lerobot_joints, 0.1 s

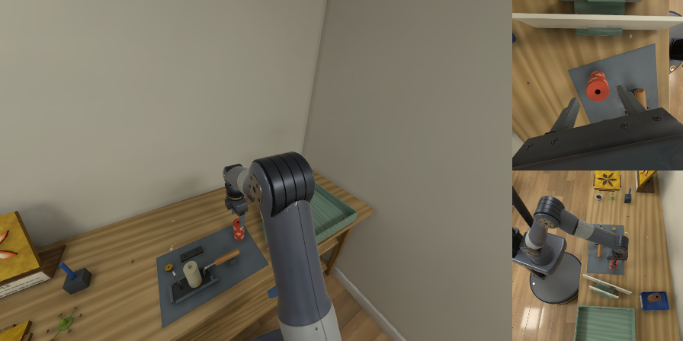R joints -11 37 78 0 66 -96, 540 91 957, 0 0 -100, -96 -29 0, 72. Torso joints 483. Base. Camera 28 133 1529, 81 -20 -55, -23 -97 0
{"j1.pos": -10.6, "j2.pos": 37.0, "j3.pos": 77.5, "j4.pos": 0.0, "j5.pos": 65.6, "j6.pos": -96.0, "grip.pos": 66, "t1.pos": 483.0, "forward.pos": 0.0, "left.pos": 0.0, "turn_left.pos": 0.0}

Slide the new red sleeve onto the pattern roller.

{"j1.pos": -10.6, "j2.pos": 37.2, "j3.pos": 77.8, "j4.pos": 0.2, "j5.pos": 65.0, "j6.pos": -96.1, "grip.pos": 66, "t1.pos": 483.0, "forward.pos": 0.1, "left.pos": 0.0, "turn_left.pos": 0.0}
